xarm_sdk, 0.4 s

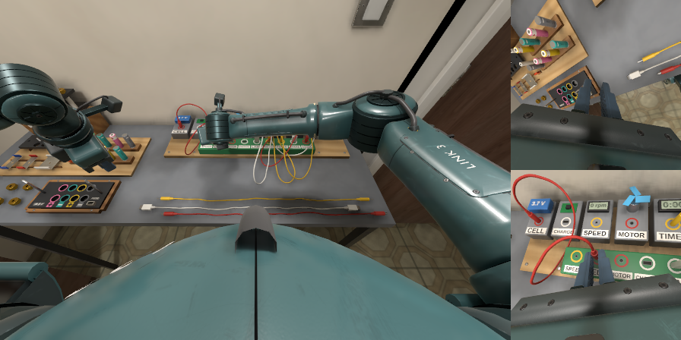R 564 123 71, 67 21 -71, 29 -96 0, 10. L 383 356 149, 24 24 -94, -67 -66 -34, 17. Base. Head 0 52. Camera 104 0 476, 62 0 -79, 0 -100 0
right.set_servo_cartesian([564.3, 122.7, 71.0, -179.7, -44.9, 16.9])
right.set_gripper_position(75)
left.set_servo_cartesian([382.8, 355.6, 149.3, -160.3, 0.2, -45.7])
left.set_gripper_position(130)
base.move(0.0, 0.0, 0.0)
head.move(0.1, 51.9)

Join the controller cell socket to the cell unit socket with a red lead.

right.set_servo_cartesian([562.3, 122.5, 52.6, -179.6, -44.7, 16.8])
right.set_gripper_position(0)
left.set_servo_cartesian([382.9, 355.5, 149.3, -160.3, 0.2, -45.7])
base.move(-0.1, 0.0, 0.0)
